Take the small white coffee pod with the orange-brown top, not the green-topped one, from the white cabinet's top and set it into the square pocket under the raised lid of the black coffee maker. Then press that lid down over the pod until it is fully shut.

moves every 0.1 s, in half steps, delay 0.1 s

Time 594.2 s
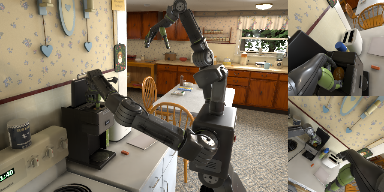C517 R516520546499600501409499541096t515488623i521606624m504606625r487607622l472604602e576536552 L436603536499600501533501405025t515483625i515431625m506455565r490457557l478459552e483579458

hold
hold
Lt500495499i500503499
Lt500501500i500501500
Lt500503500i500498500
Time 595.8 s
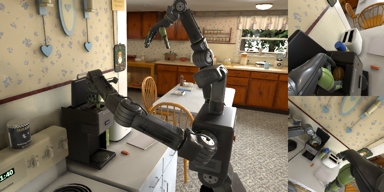C517 R516520546499600501409499541096t515488623i521606624m504606625r487607622l472604602e576536552 L436603536500600500533501406028t516485624i516428625m506455565r490457557l478459552e483579457

L495492503t498506500i498493500
L495484503t499506500
L495470503t499505500
L496454505t499497500m500501510r500502509l501502507
L501442502504494503500t499495499i501504499m500501509
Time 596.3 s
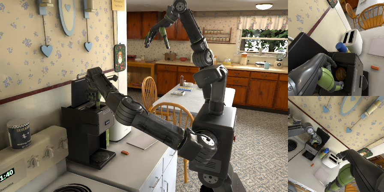C517 R516520546499600501409499541096t515488623i521606624m504606625r487607622l472604602e576536552 L436599535500600501533501406034t516489625i514423625m506455565r490457557l478459552e484578459

L512438498511482508500t501489499i502510499m500501504r500501504l500501503
L519436492516474512500t501492499m500500497r500500497l500500498e514460429
L519430489518472513500t500499500i500500501m500500502r500500501l500500501e520456432
L517426493518472513500i499494501r500500502l500500502e525458445
L511424499518472513500t499502501r500500502l501501502e526460461
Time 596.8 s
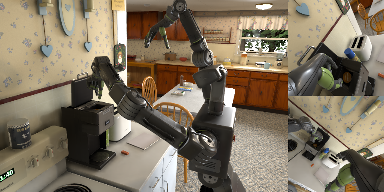C517 R516520546499600501409499541096t515488623i521606624m504606625r487607622l472604602e576536551 L438583534492599509546511412021t516480624i516430625m506457570r490459562l478461556e488568451

L505426502518472513500r500500502l500500501
L503424505518472513500r500500501
L501432502518472513500l500500501
L501442502517472514500
L498462501513478511500
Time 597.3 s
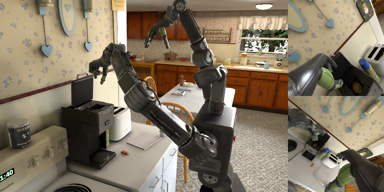C517 R516520546499600501409499541096t515488623i521606624m504606625r487607622l472604602e576536552 L441560533475594524566535433027t515482625i515424626m506457574r490460566l478461559e495559446

L499484503507490505500
hold
L496504505500500500500
hold
Lt500501500i500499500
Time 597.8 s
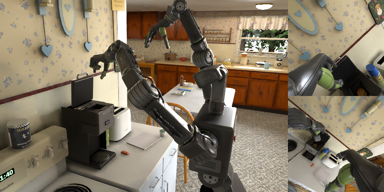C517 R516520546499600501409499541096t515488623i521606624m504606625r487607622l472604602e576536552 L441554533468591527570542442027t515482625i515424626m506457574r490460566l478461560e498556445

Lt500507501i501492501m499500508r500501504l501500501
Lt500516501i501481501m498488532r499498527l501502514
Lt501523499i504478499m498459547r497473551l499490538
Lt501519498i504480497m498445540r497440549l494458546
Lt501512498i505488498m500456518r499442528l492438528
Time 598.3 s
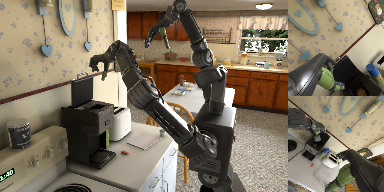C517 R516520546499600501409499541096t515488623i521606624m504606625r487607622l472604602e576536552 L441554533468591527570542442056t515497626i516406627m505445607r489458595l480463577e498556445

Lt500508498m500479503r500460505l495449506
Lt500505499m500487499l499475495
Lr500492498l500491496
Lt500499501i500501501m500499500r500498499l500497499
L487500509t500491501i500509501m500505500r500503499l500503501
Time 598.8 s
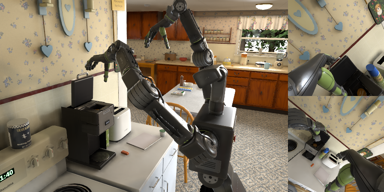C517 R516520546499600501409499541096t515488623i521606624m504606625r487607622l472604602e576536552 L441554533468591527570542442096t515512623i521394624m504396625r488395622l473400605e498556445

L467496518500498500500t500492501i500508501r500505500e502500520
L449494528i500506500m500505500r500505500l500501500
L439492534i500502500m500504500r500505500l500500501
L439494534
L447498529m500501500
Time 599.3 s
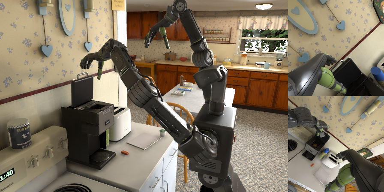C517 R516520546499600501409499541096t515488623i521606624m504606625r487607622l472604602e576536551 L431553537468591526571542443084t515502625i521403625m504402625r488401622l472402605e497558457

L451498522t500496501i500503500m500502500r500501500
L456514520501498502500t500499500i500499500m500501500
L462540518i500499500
L472552511m500499500
L489556501500498500500
